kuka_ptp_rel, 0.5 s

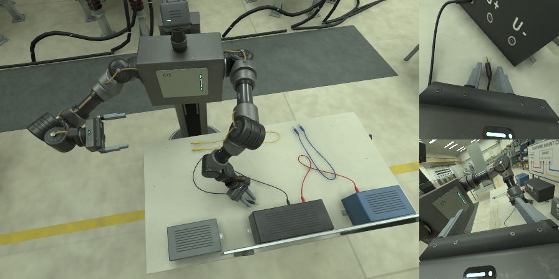R joints 44 52 -3 121 -61 50 -88, 394 -215 1178, -15 99 -7, 98 13 -16, 110. L joints 98 -3 -146 94 -78 -24 63, 598 270 815, 51 60 -62, 76 -65 0, 32. Torso joints 678. Base. Camera 819 74 1828, -49 2 -87, 7 100 -1

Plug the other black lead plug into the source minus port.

R: PTP_REL {A1 0.07, A2 -0.03, A3 -0.06, A4 -0.02, A5 -0.02, A6 -0.03, A7 0.01}
L: PTP_REL {A1 -0.07, A2 -0.10, A3 0.06, A4 -0.45, A5 -0.16, A6 0.50, A7 0.03}
L: GRIP(0.0)
